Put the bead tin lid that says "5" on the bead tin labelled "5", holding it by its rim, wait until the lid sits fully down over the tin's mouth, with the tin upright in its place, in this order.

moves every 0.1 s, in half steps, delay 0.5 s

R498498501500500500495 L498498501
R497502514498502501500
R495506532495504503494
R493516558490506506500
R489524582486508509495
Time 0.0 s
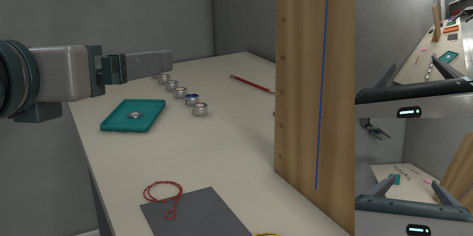C522 R479535382539520590592494462128e382568318 L456513549578532446438524425128e407454510

R486532604483510512500
R485536616480512514495e529502517
R486542624480514516500e540504530
R485544626478514515495e554508543
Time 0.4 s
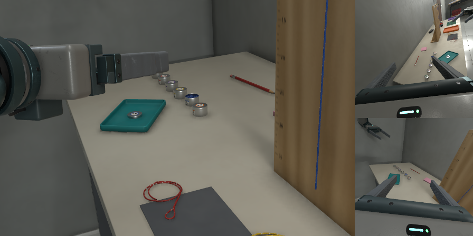C522 R479536385540522589592494461118e382568318 L457513549578532446438524425128e407454510

R485548626478514515500e561512557
R484552623478514515495e565518575
R484554623480514516500e565522589
R484558622477514517494e564526603
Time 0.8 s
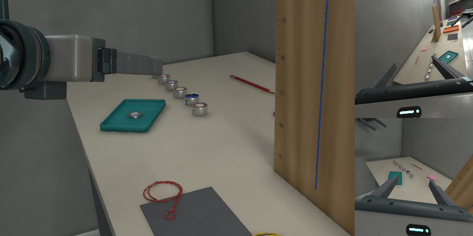C522 R478542402543534584590496456108e384568319 L456513549578532446438524425128e407454510

R485562618477514517500e560526613
R484566613478512515500e552526619
R484566605480512516500
R484566595480512514500
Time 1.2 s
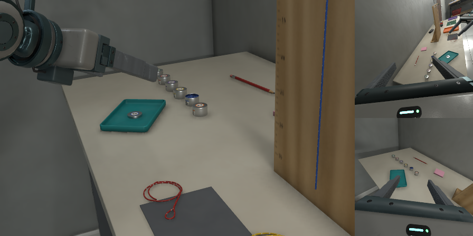C522 R476551422545548575586499449098e393570327 L457513549578532446438524425128e407454509

R488560579483510512500
R489554565486508509500 L496498499
R493546550490506508500
R491538539
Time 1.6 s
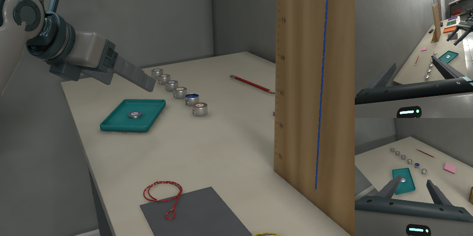C522 R474562442545561565582500443092e402575344 L457513549578532446438524425128e407454509

R494526525
hold
hold
L498498500
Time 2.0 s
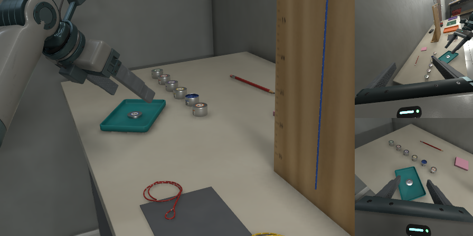C522 R472572455544570556578500438092e407578360 L456513549578532446438524425128e407454509

hold
hold
hold
hold
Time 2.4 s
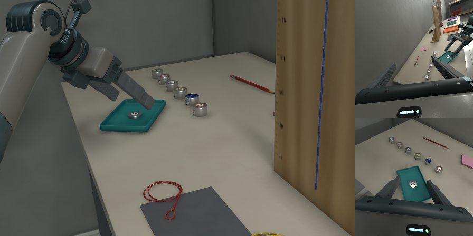C522 R471576459544572554578500437092e406580365 L456513549578532446438524425128e407454509

R498496500
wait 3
R498498500500500500493
R498502501
R500506502
R499508504498500500493
R500510502
R499510504500500500493
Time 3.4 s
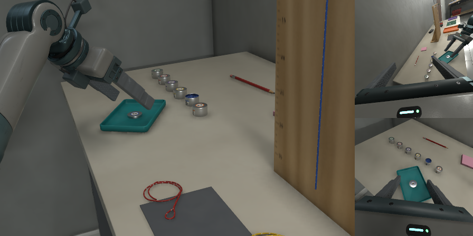C522 R471576459544571554578500437092e406580365 L456513549578532446438524425128e407454509

R500510502
R499510504500500500493
R501508502
R501510504500500500493
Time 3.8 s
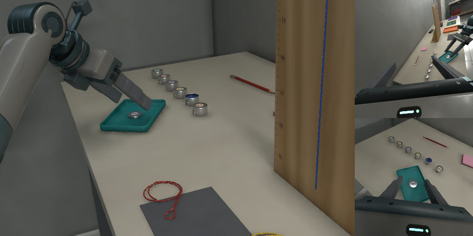C522 R472577459544572554578500437078e406580365 L456513549578532446438524425128e407454509

R501510504
R499510504500500500493
R500508502
R500508502500500498495
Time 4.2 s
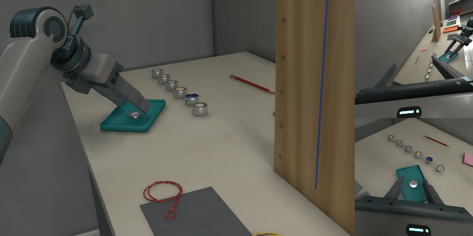C522 R472579460544572554578500437064e405580365 L456513549578532446438524425128e407454509

R501506502
R500506502
R500504502
R500504502
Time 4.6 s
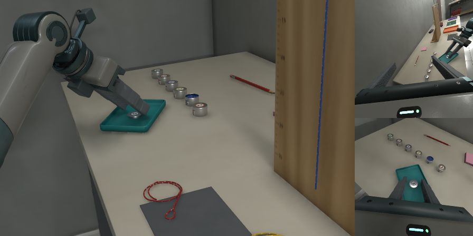C522 R472581460544572554578500437050e404581366 L456513549578532446438524425128e407454509

R500504502
R498498500
hold
hold
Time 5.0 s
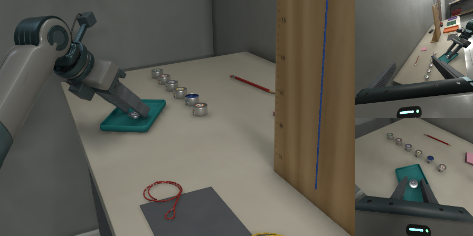C522 R473583461544571554578500437045e404581365 L456513549578532446438524425128e407454509

hold
hold
hold
R498498500500500500493
hold
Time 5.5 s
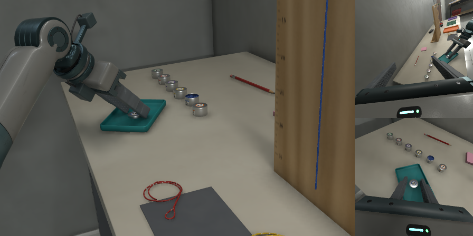C522 R473583461544571554578500437045e403582365 L456513549578532446438524425128e407454509

hold
R500496500
R500496500500500500493
hold
R498498500500500500493
hold
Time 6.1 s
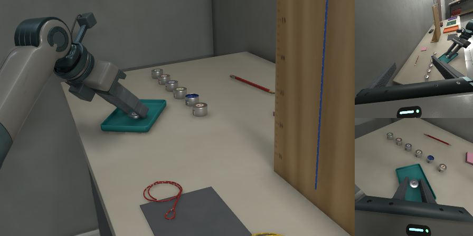C522 R473583461544571554578500437038e403582365 L456513549578532446438524425128e407454509

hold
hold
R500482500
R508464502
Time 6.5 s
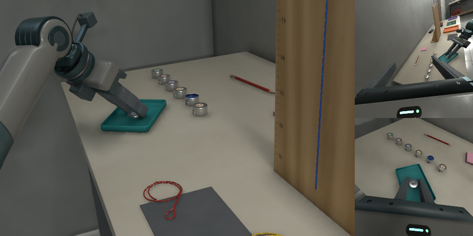C522 R473583461544571554578500437032e404581365 L456513549578532446438524425128e407454509

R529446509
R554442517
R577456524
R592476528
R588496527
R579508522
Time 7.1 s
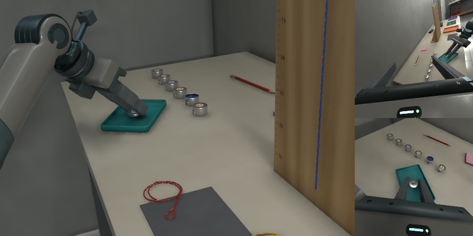C522 R473581461544571554578500437032e405581366 L456513549578532446438524425128e407454509

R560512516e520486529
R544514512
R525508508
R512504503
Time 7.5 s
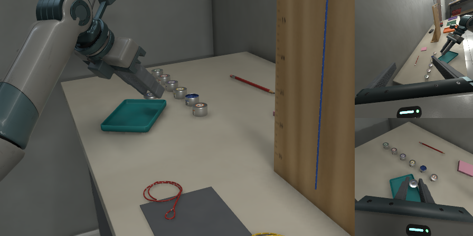C522 R484574464544572554578500437032e415575371 L456513549578532446438524425128e407454509

hold
hold
hold
R500500502500500498500
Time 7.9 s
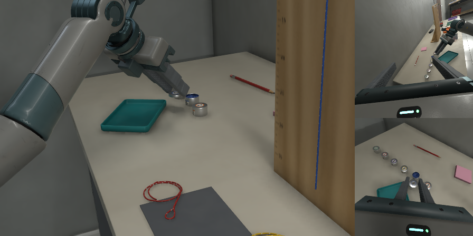C522 R496576468544572554578500437032e419571376 L456513549578532446438524425128e407454509

R503500505505500495500
R504500507508500494500
R506500508510500492500
R506498508511500490500
R506500508511500490500
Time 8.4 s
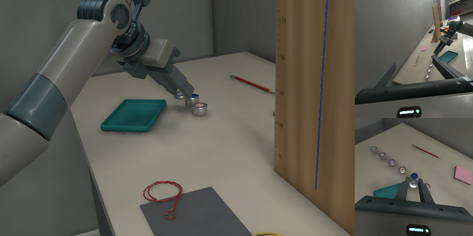C522 R498576468544571554578500437032e419571376 L456513549578532446438524425128e407454509

R506500510512502491500
R506502510512502491500
R506502510512500491500
R506502510511500490500
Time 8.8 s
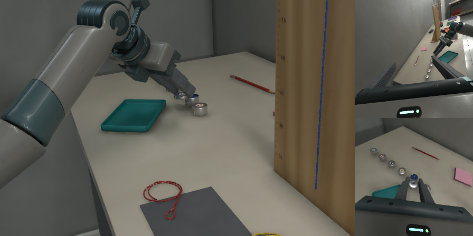C522 R499577469546568557578500437032e418573376 L456513549578532446438524425128e407454509

R506502510510500492500
R508502510508500494500
R508502510
R506502512
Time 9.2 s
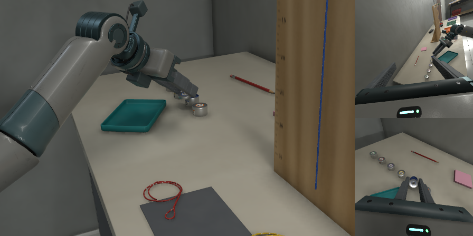C522 R500577471550561561577500437032e414575375 L456513549578532446438524425128e407454509

R506500512
R506498512
R506498510498500501500
R504500507492500506500
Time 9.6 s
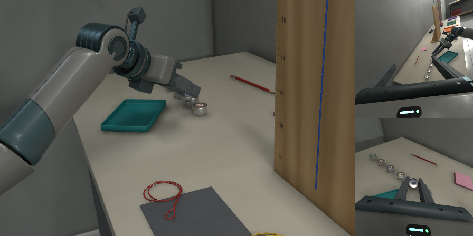C522 R501578472552556564578500437032e412577375 L456513549578532446438524425128e407454509

R503502505485500511500
R501502502480500516500
R500502502478500515500
R500502500480500516500
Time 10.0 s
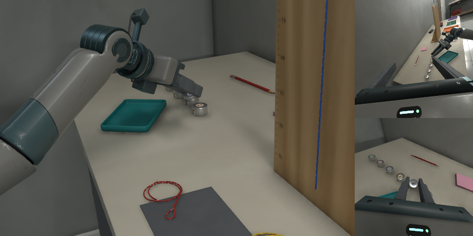C522 R503578474553555565578500437032e412577377 L456513549578532446438524425128e407454509

R498502501485500513500
R498502500
R498504500
R498502500
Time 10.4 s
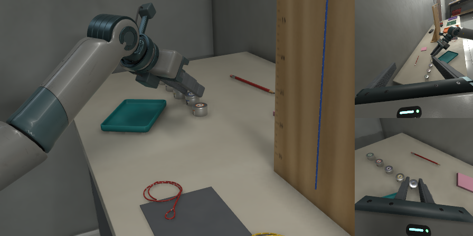C522 R504579475549563560578500437032e416574379 L456513549578532446438524425128e407454509

R498502500
R498502500
hold
R498504500
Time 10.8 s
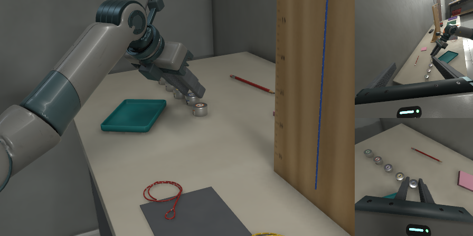C522 R504580475544571554578500437032e421570383 L456513549578532446438524425128e407454509

R498506500
R498498500
hold
hold
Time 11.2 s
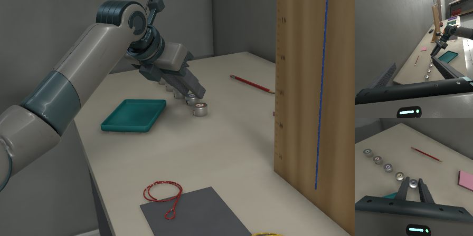C522 R504580475545571554578500437032e421570383 L456513549578532446438524425128e407454509

hold
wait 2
R498498500500500500511
hold
hold
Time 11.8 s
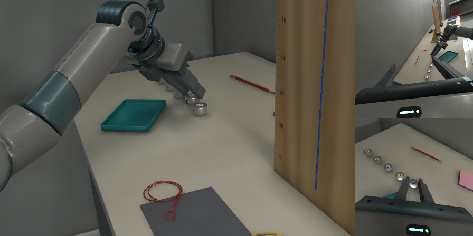C522 R504580475544571554578500437032e422570383 L456513549578532446438524425128e407454509

R496490499
R497478497
R492460492
R484444482500500500506
R476436472
R469434464500500500509
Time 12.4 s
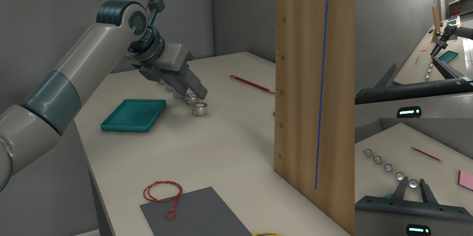C522 R504580475544571554578500437043e422570383 L456513549578532446438524425128e407454509

R468440462
R467450464500500500503
R472460469
R477470474
